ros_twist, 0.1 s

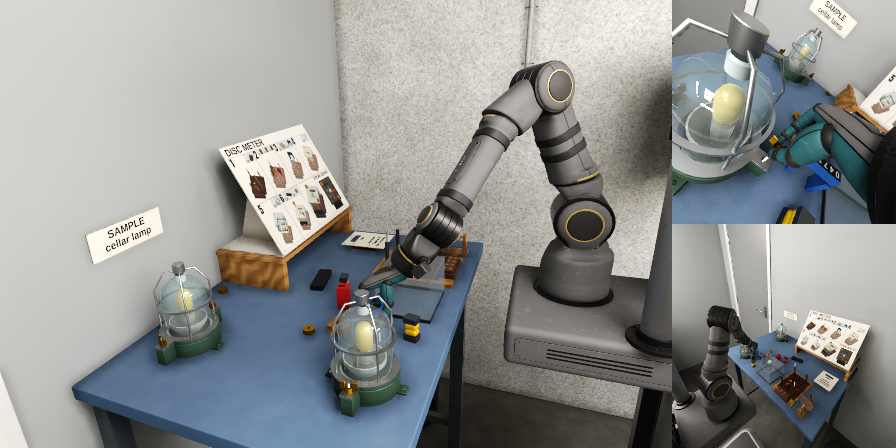R 397 270 77, 0 21 -98, 100 -1 0, 2, tips 13 30 105, 13 51 106, 5 37 57. Base. Camera 143 957 532, 40 -85 -33, -91 -40 -6

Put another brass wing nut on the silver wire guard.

twist: {linear: {x: -0.023, y: 0.002, z: -0.002}, angular: {x: 0.00, y: 0.00, z: 0.00}}
gripper: {position: 0.000}
thumb: {thumb_x: 0.000, thumb_y: 0.000, thumb_z: 0.000}
index: {index_x: 0.000, index_y: 0.000, index_z: 0.000}
middle: {middle_x: 0.000, middle_y: 0.000, middle_z: 0.000}
cmd_vel: {linear: {x: 0.000, y: 0.000}, angular: {z: 0.00}}
